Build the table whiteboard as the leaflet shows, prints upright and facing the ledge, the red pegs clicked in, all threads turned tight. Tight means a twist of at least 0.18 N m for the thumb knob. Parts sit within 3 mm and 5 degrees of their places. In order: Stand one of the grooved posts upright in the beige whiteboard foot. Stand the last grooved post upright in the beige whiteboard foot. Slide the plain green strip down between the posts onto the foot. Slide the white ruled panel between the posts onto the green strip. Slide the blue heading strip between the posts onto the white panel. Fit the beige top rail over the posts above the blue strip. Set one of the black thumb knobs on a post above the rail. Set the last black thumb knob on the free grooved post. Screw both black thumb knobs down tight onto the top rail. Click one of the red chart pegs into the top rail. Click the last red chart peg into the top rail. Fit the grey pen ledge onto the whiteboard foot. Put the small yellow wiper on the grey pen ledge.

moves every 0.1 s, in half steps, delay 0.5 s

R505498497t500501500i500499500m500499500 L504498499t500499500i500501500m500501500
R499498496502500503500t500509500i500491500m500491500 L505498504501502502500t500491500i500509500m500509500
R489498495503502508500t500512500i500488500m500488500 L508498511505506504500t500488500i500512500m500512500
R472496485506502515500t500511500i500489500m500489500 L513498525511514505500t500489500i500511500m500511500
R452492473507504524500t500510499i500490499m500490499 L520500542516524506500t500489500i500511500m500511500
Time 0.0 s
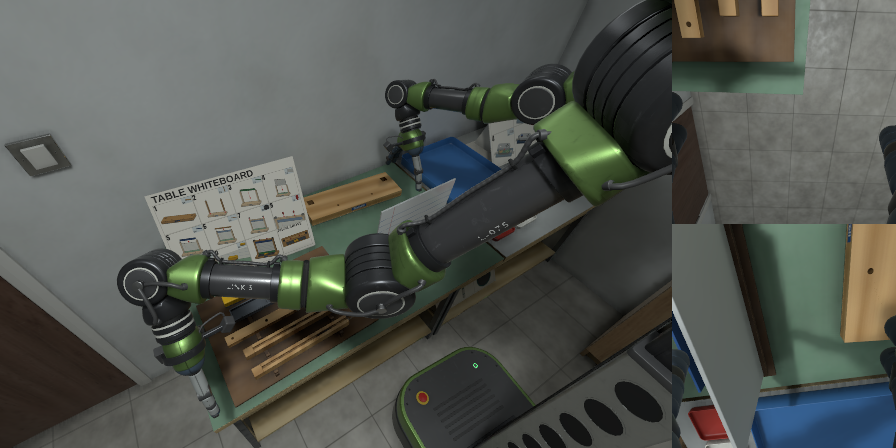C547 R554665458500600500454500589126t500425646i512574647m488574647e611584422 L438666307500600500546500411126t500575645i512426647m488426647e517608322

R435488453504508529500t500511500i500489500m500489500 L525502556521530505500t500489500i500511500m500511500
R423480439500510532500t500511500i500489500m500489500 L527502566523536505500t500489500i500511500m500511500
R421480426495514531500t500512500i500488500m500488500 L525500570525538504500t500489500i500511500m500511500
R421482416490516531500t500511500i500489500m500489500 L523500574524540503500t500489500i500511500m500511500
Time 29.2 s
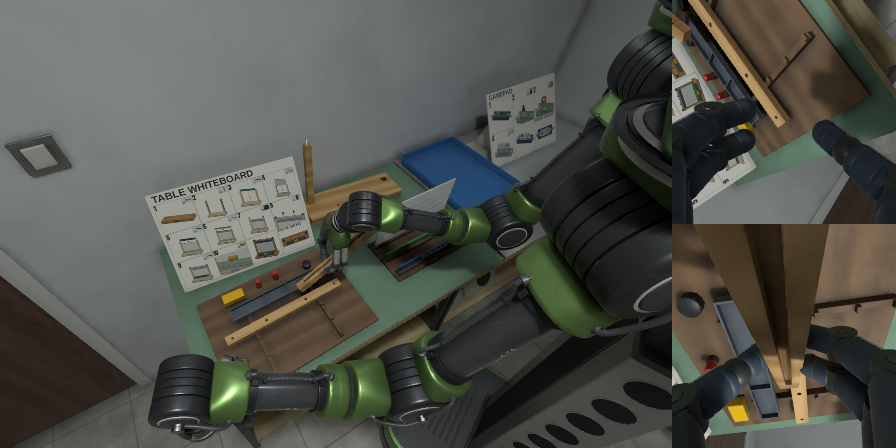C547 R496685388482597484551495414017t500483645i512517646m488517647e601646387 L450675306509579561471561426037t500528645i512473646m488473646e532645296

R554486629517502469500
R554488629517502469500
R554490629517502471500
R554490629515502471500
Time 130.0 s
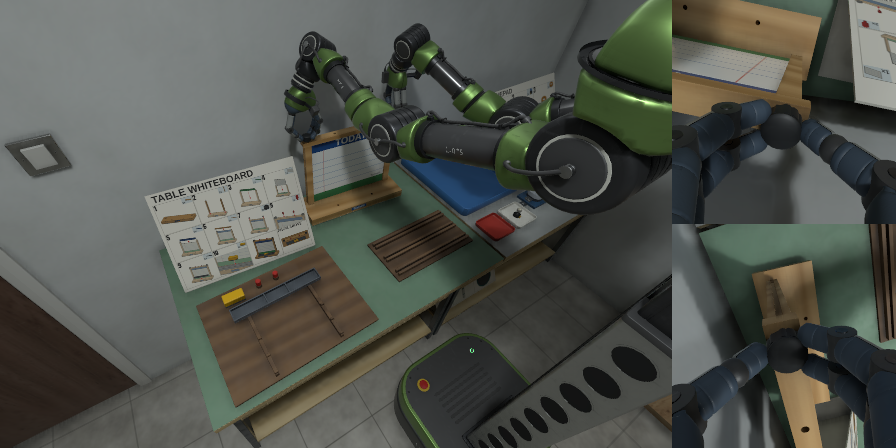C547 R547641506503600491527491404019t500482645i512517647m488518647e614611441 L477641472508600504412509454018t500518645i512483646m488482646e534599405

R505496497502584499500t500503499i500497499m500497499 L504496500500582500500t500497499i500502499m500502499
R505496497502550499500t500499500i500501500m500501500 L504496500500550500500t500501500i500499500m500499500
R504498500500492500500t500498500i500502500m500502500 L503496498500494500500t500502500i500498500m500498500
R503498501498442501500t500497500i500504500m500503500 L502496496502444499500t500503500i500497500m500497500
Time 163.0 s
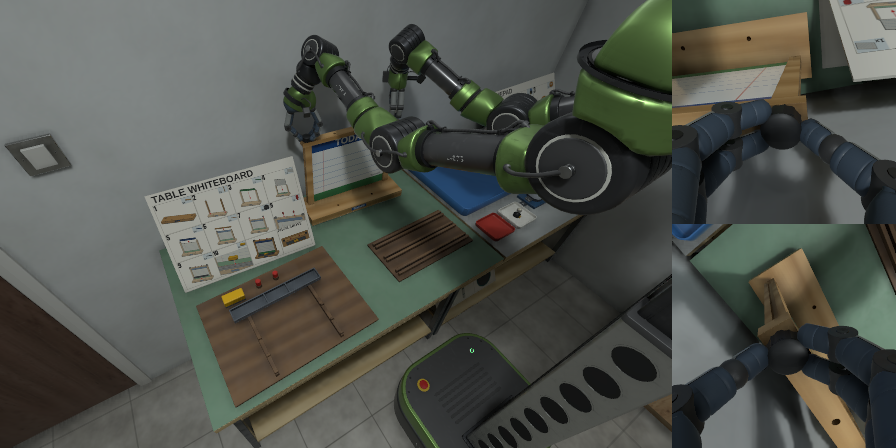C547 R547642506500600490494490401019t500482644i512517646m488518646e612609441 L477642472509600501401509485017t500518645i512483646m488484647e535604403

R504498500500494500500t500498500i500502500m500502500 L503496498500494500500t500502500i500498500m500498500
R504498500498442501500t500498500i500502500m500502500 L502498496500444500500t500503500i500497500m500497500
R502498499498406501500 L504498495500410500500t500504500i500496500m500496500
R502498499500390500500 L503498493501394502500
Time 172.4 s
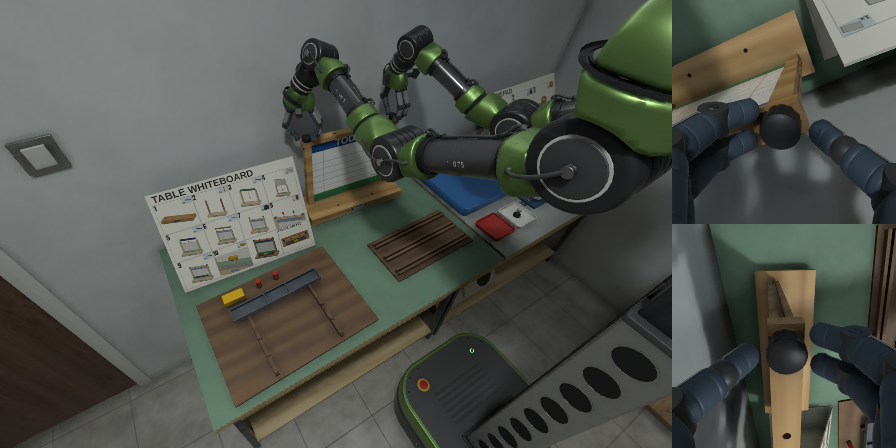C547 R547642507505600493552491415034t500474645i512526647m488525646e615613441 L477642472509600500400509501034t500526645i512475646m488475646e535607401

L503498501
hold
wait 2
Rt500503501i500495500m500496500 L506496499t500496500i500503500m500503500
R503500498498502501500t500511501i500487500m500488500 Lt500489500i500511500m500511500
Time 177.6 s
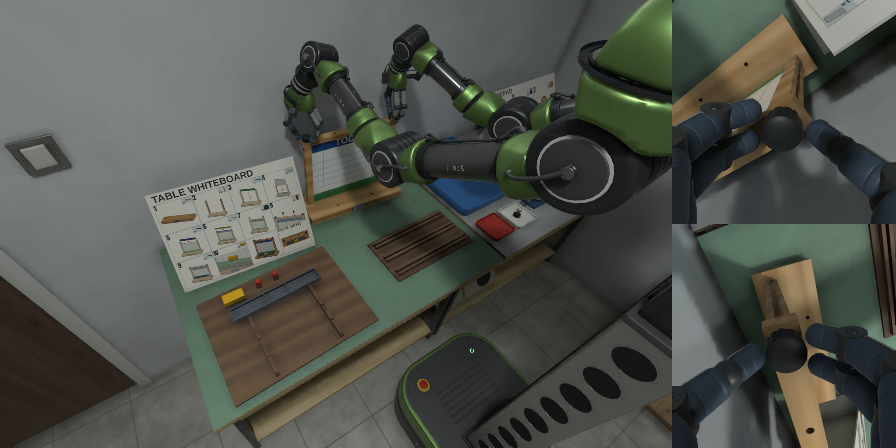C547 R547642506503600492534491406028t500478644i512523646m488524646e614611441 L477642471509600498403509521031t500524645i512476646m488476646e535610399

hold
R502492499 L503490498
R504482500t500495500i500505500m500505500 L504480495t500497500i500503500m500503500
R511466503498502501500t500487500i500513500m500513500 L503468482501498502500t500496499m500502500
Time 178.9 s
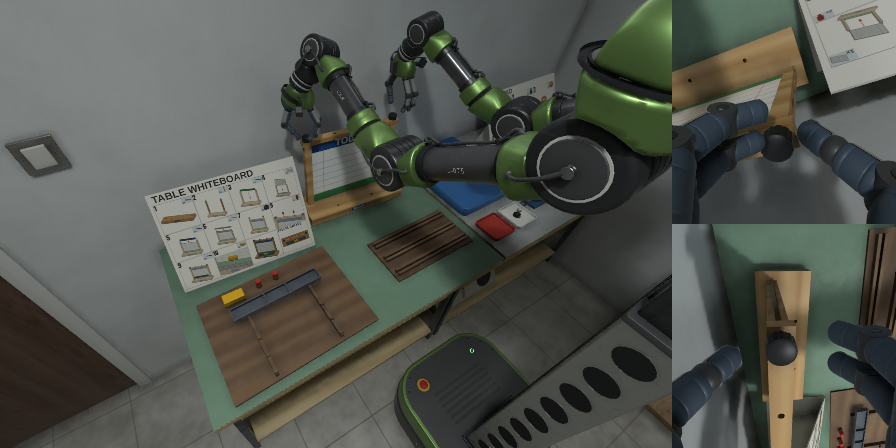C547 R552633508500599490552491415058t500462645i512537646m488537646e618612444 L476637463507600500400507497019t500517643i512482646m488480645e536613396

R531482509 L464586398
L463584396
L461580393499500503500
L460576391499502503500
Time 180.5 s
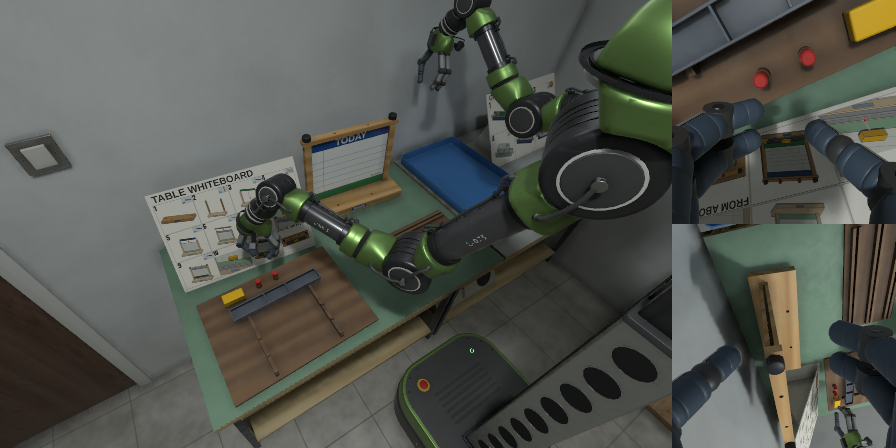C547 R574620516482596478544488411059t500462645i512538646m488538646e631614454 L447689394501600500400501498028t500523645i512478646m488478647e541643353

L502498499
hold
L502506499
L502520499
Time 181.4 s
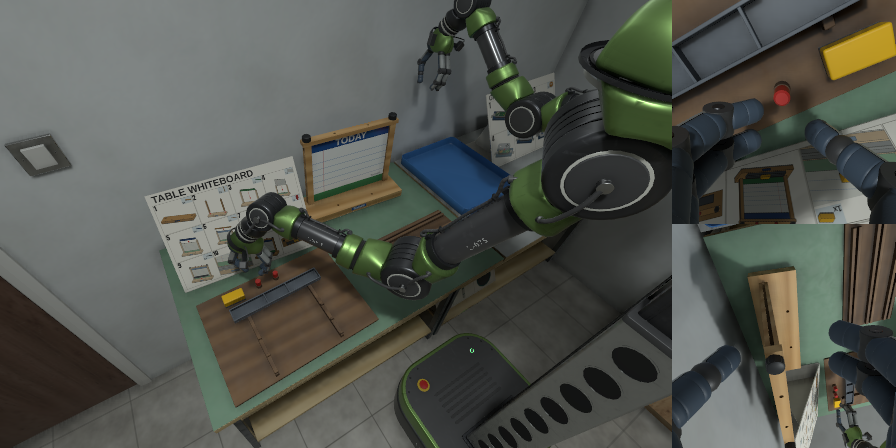C547 R574620516483596478544488411059t500462645i512538646m488538646e631614454 L443695387500600500400500499028t500523645i512478646m488478647e539643351

L503530498
L502520499
hold
hold
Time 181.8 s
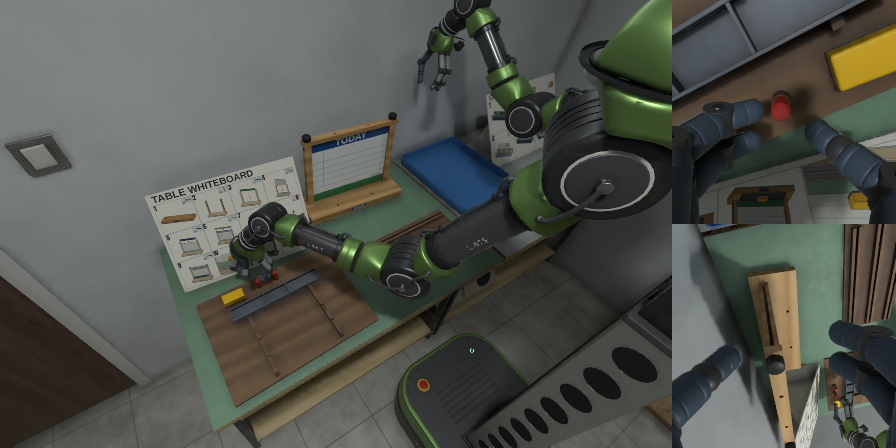C547 R574620516483596478544488411059t500462645i512538646m488538646e631614454 L443704387500600500400500499028t500523645i512478646m488478647e539643351

hold
Lt500496500i500505500m500505500
hold
Lt500496500m500505500
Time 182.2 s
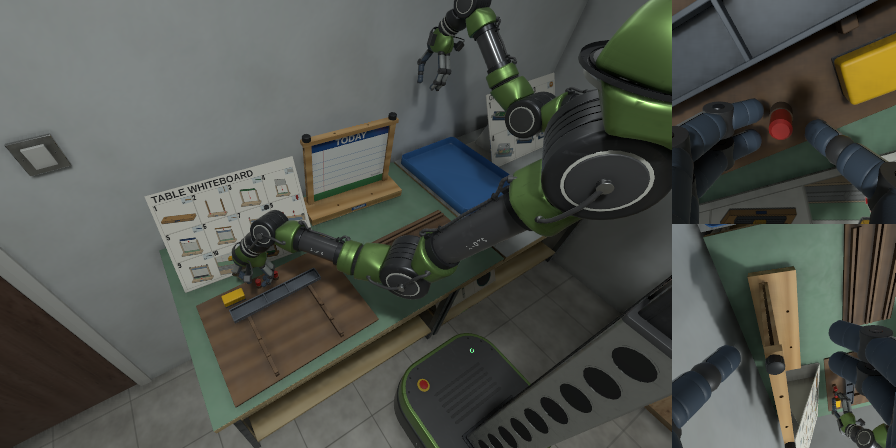C547 R574620516483596478544488411059t500462645i512538646m488538646e631614454 L443709387500600500400500499028t500523645i512478646m488478647e539643351

Lt500496500i500505500m500505500
Lt500496500i500505500m500505500
Lt500496500i500505500m500505500
Lt500496500i500505500m500505500
Lt500496500i500505500m500505500
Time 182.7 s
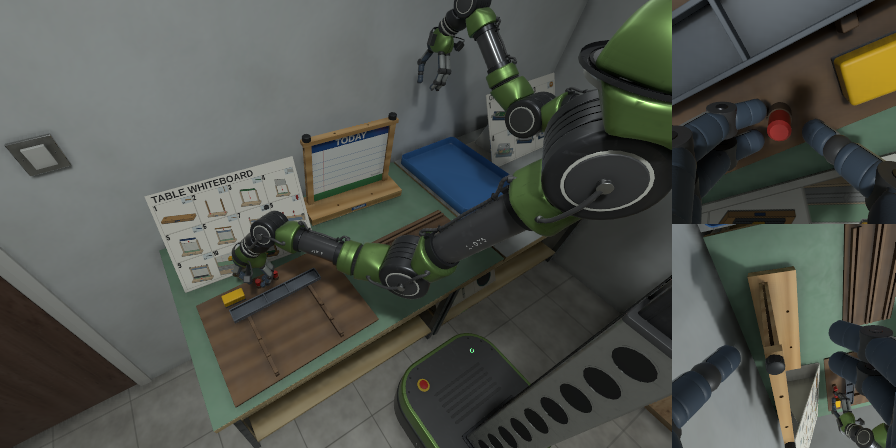C547 R574620516483596478544488411059t500462645i512538646m488538646e631614454 L443710387500600500400500499022t500520645i512481646m488481647e539642351

Lt500496500i500505500m500505500
Lt500499500i500501500m500501500
Lt500497498i500503498m500503498
Lt500494497i500505497m500505497
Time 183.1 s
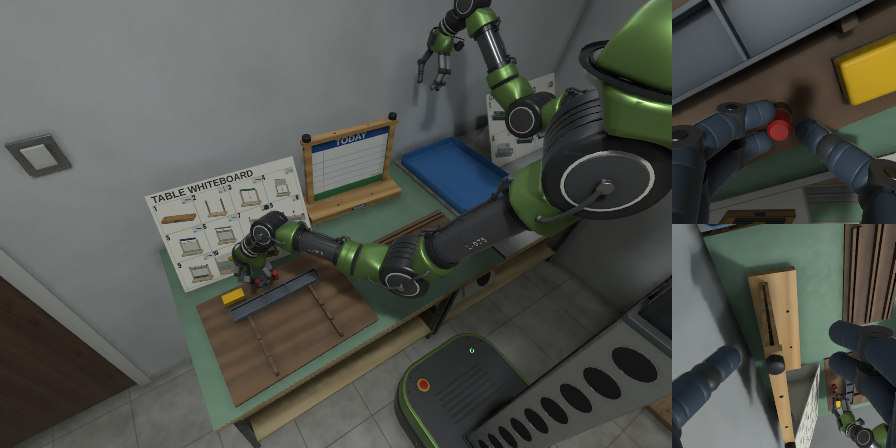C547 R574620516483596478544488411059t500462645i512538646m488538646e631614454 L443710387500600500400500499012t500516645i512486647m488486647e539642351

Lt500492496i500507497m500507497
hold
L504494500
L504488500
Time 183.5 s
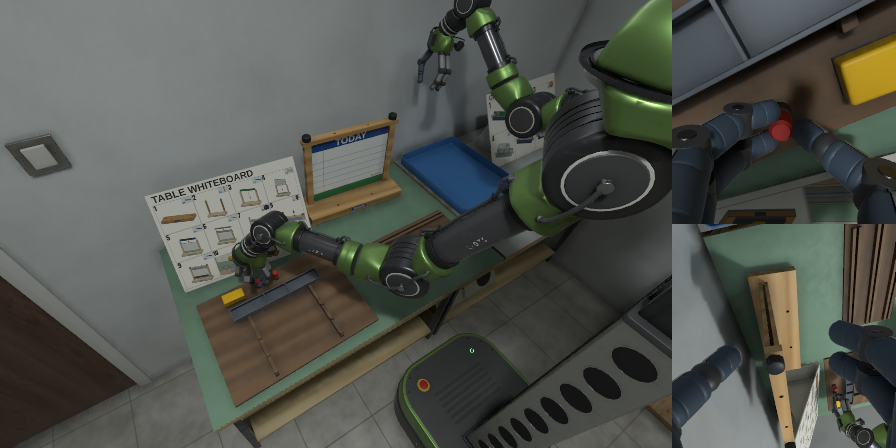C547 R574620516482596478544488411059t500462645i512538646m488538646e631614454 L443710387500600500400500499007t500514646i512489647m488489647e539642351

L503476501
L502460499
L502452499
L503448498
L503460498
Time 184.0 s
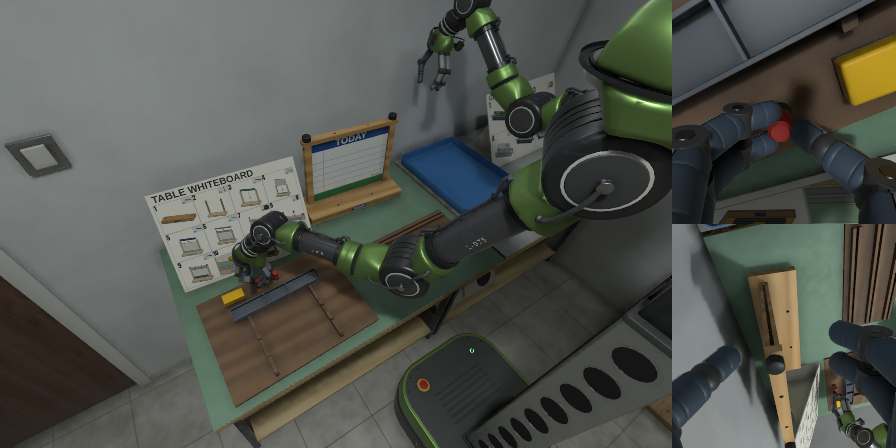C547 R574620516483596478544488411059t500462645i512538646m488538646e631614454 L443710387500600500400500499005t500512644i512489646m488490646e539642351

L502474499
hold
hold
hold
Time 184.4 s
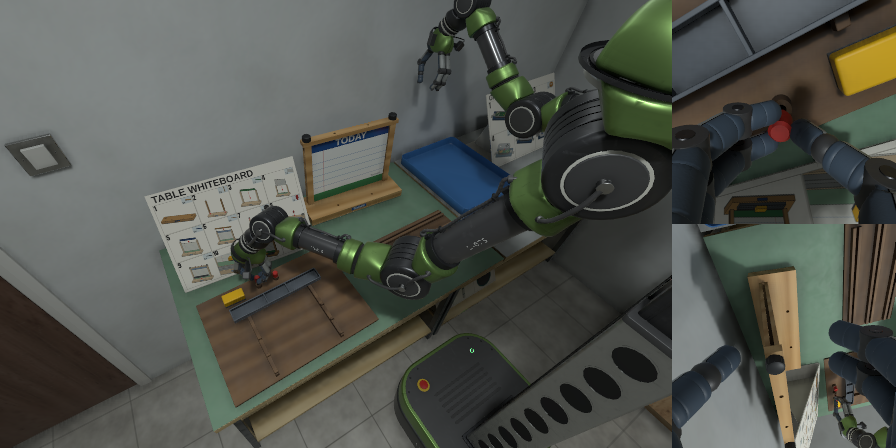C547 R574620516483596478544488411059t500462645i512538646m488538646e631614454 L443705387500600500400500499005t500512644i512489646m488490646e539643351

hold
L511490510
L519480524500502500500
L533462546499502498500
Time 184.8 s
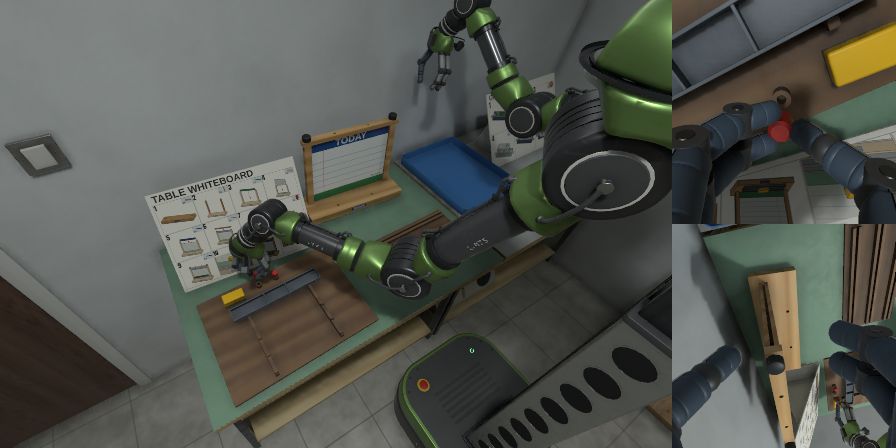C547 R574620516483596478544488411059t500462645i512538646m488538646e631614454 L443700387500600500400500499005t500512644i512489646m488490646e539643351

L544448565
L554436582499502498500
L561432592498502497500
L564432594
L567432595500502496500
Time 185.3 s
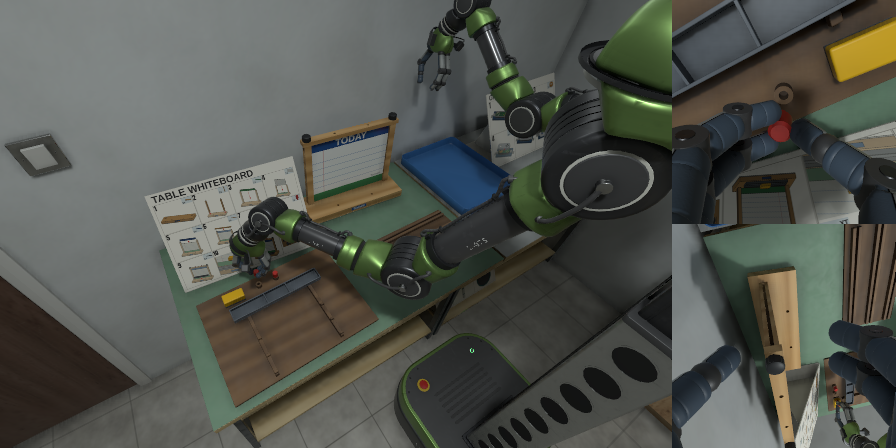C547 R574620516483596478544488411059t500462645i512538646m488538646e631614454 L444698389500600500400500499005t500512644i512489646m488490646e540643351

L568432592
L568430592501502497500
L568430589501502497500
L567428590501504497500
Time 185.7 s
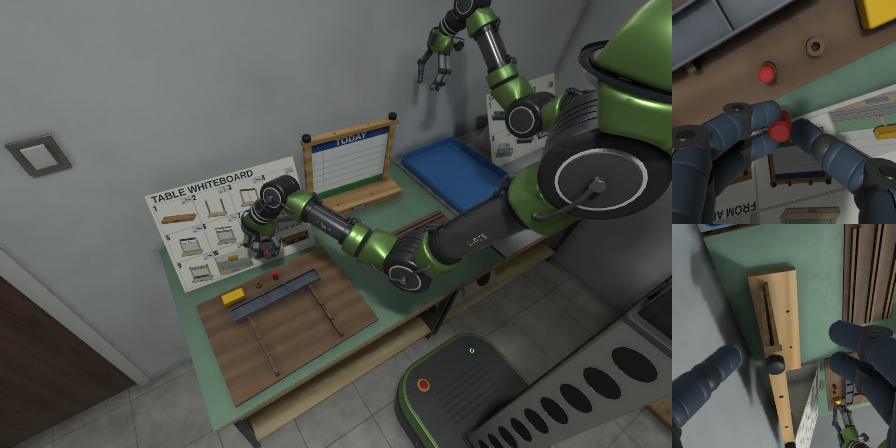C547 R574620516483596478544488411059t500462645i512538646m488538646e631614454 L451689401501600499400501500005t500512644i512489646m488490646e542643356

L566424589
L564422590t500494498
L560420587499502498500
L559420588
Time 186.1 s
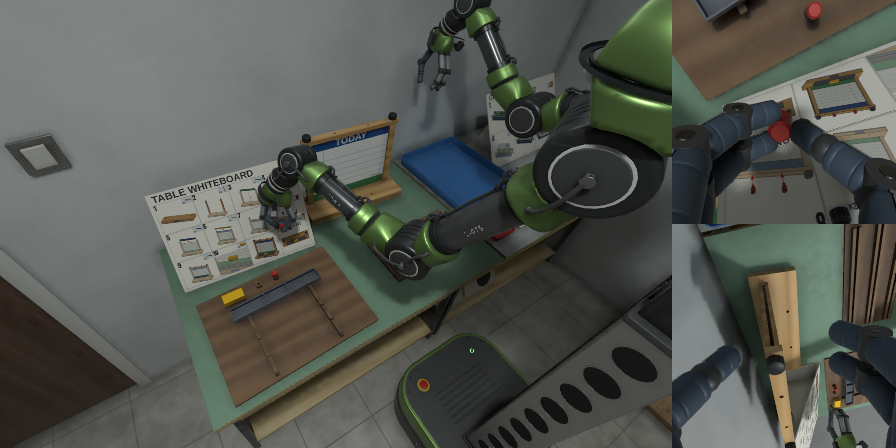C547 R574620516483596478544488411059t500462645i512538646m488538646e631614454 L462678417503600499400503501005t500512644i512489646m488490646e543641363

L556418588501502497500
L555418591
L552420593502502499500
L551424595502502499500
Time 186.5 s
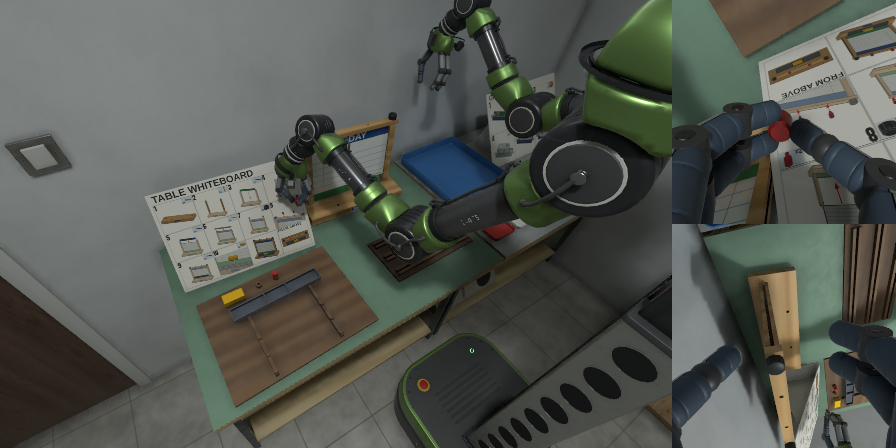C547 R574620516483596478544488411059t500462645i512538646m488538646e631614454 L473666432503600499400503503005t500512644i512489646m488490646e544638371

L550428598502504499500
L550432601
L551440603
L550450601501502502500
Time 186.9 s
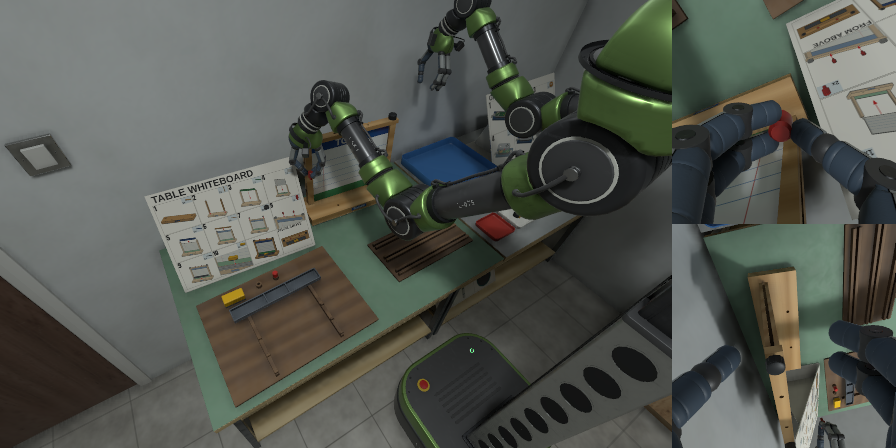C547 R574620516483596478544488411059t500462645i512538646m488538646e631614454 L482653447504600499400504504005t500513644i512490646m488490646e544631382

L543468586
L533486566503502501500
L519502540503502501500
L510508520
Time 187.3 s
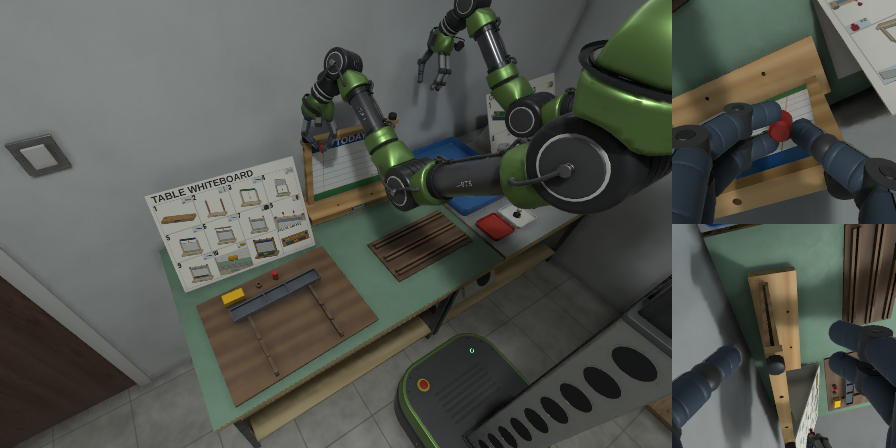C547 R574620516482596478544488411059t500462645i512538646m488538646e631614454 L490641464505600499400505505005t500513644i512490646m488490646e544621395

L503508505
hold
L501502497500500500500
hold
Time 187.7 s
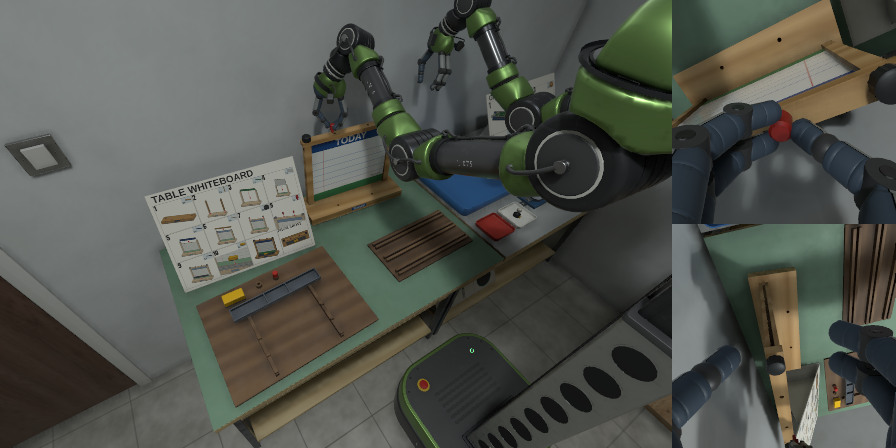C547 R574620517482596478544488411059t500462645i512538646m488538646e631614454 L497635479504600499400504506005t500513644i512490646m488490646e546610405

hold
hold
hold
hold
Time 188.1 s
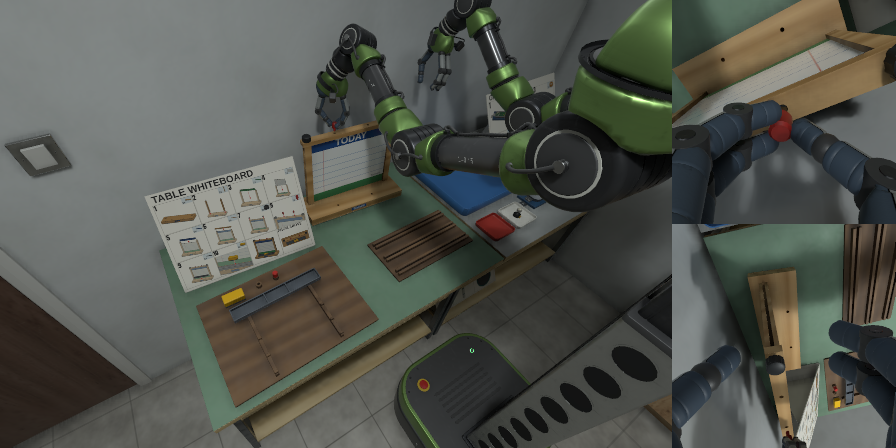C547 R574620516482596478544488411059t500462645i512538646m488538646e631614454 L498636482504600500400504507005t500513644i512490646m488490646e547609406

L500498496
hold
L500498496
L500498496
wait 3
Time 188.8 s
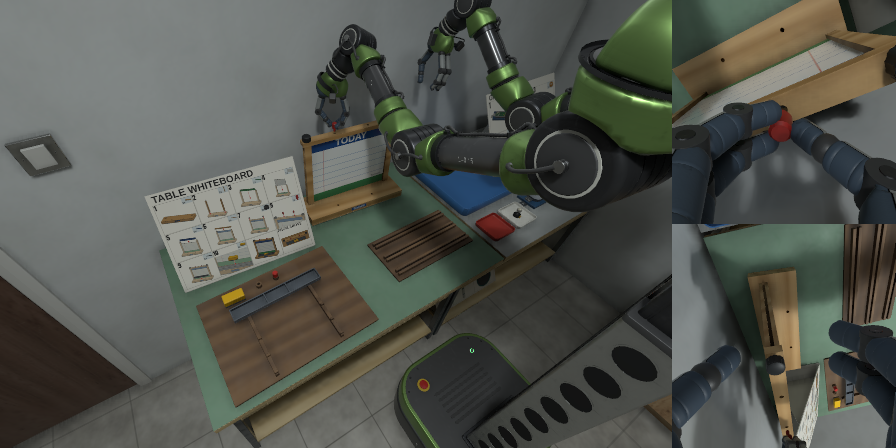C547 R574620517482596478544488411059t500462645i512538646m488538646e631614454 L498637482504600500400504507005t500513644i512490646m488490646e547609406

L502500499
hold
L504500500
L503500498
L503500498
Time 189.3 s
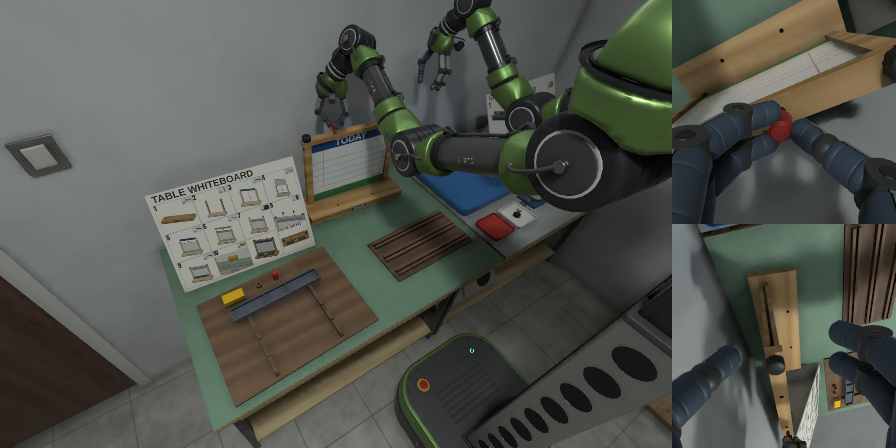C547 R574620517482596478544488411059t500462645i512538646m488538646e631614454 L498637482504600500400504507005t500513644i512490646m488490646e547609406

hold
hold
hold
hold
L501500497
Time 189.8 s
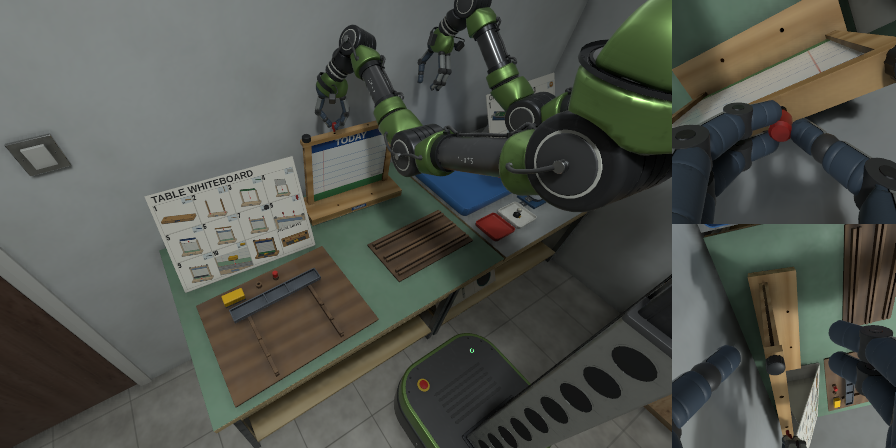C547 R574620517482596478544488411059t500462645i512538646m488538646e631614454 L498637482504600500400504507005t500513644i512490646m488490646e547609406

L501502497
L501508497
L501512497
L501512497
L502510499
hold
L502506496
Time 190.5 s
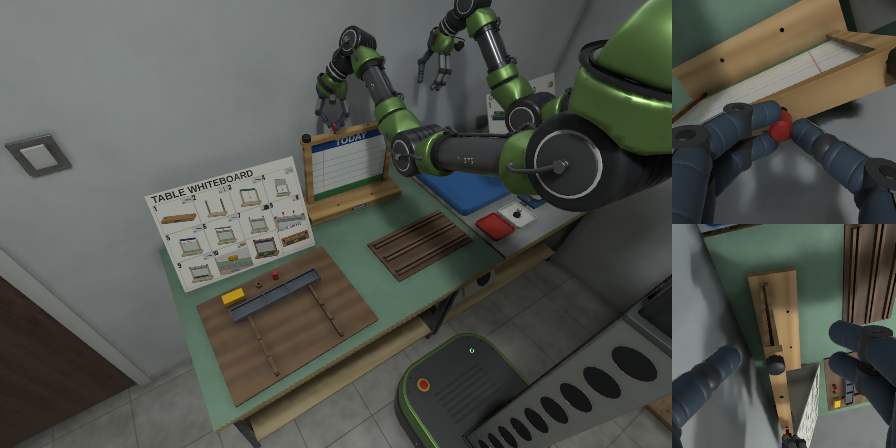C547 R574620517482596478544488411059t500462645i512538646m488538646e631614454 L498638482504600500400504507005t500513644i512490646m488490646e547609406

hold
hold
hold
L501508497
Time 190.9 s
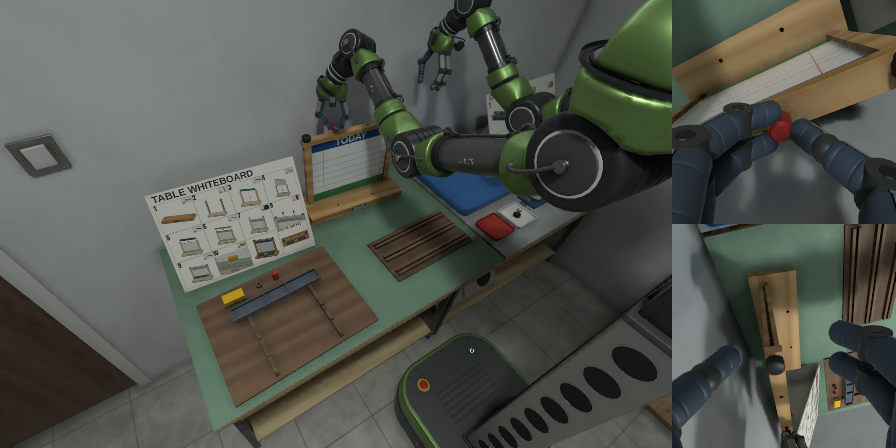C547 R574620516482596478544488411059t500462645i512538646m488538646e631614454 L498639482504600500400504507005t500512644i512490646m488490646e547610406

L501510497t500496499i500505498m500505498
Lt500499499i500502499m500502499
Lt500501500i500499500m500499500
Lt500502500i500497500m500497500
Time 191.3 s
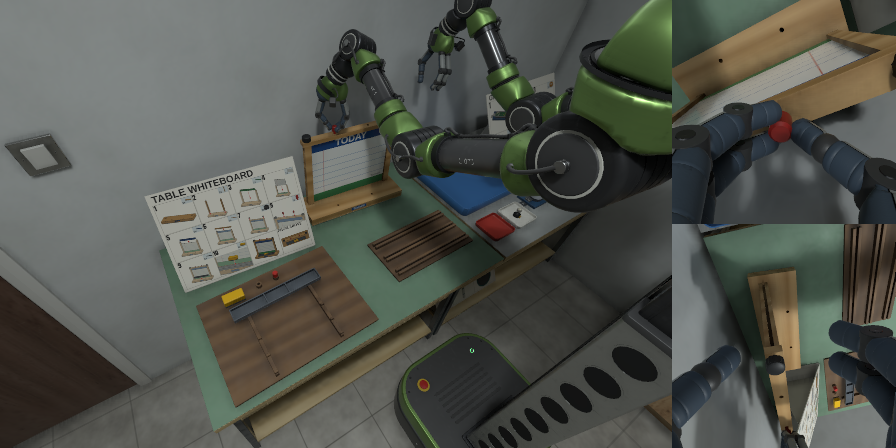C547 R574620516482596478544488411059t500462645i512538646m488538646e631614454 L498639482504600500400504507005t500513644i512490646m488490646e547610405

Lt500503500i500496500m500496500
L502502499t500504500i500495500m500495500
Lt500506500i500492500m500492500
Lt500504501i500494501
hold
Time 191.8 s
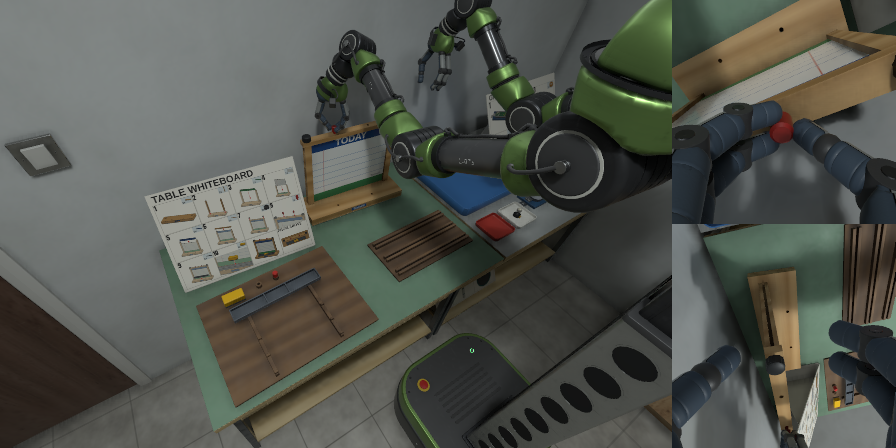C547 R574620516482596478544488411059t500462645i512538646m488538646e631614454 L498640482504600500400504507007t500514644i512490646m488490646e547610405

Lm500498501
L501496497i500499500
L501486497
L502474496
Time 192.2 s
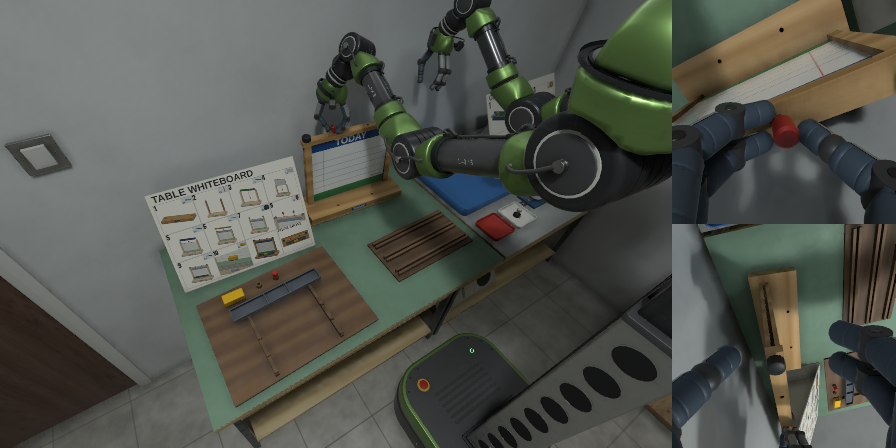C547 R574620517482596478544488411059t500462645i512538646m488538646e631614454 L498641483504600500400504507016t500518645i512484646m488484646e547610405

L511468495
L523468495t500501500
L532478495
L535488495
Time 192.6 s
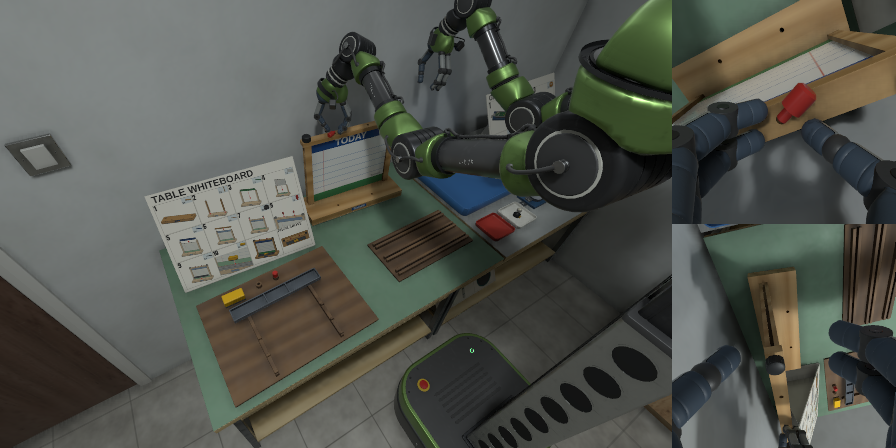C547 R574620517482596478544488411059t500462645i512538646m488538646e631614454 L498641482504600500400504507023t500521646i512481647m488480647e547610405

L527502495
L515512498
L505520497
L501522497
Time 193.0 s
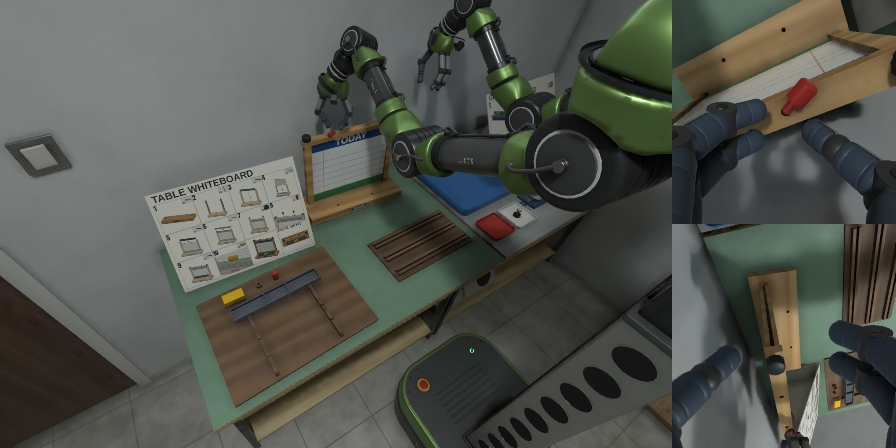C547 R574620517482596478544488411059t500462645i512538646m488538646e631614454 L500637482504600500400504507023t500521646i512480647m488480647e548610406

L501520497
L501518497
L501518497
L502520496
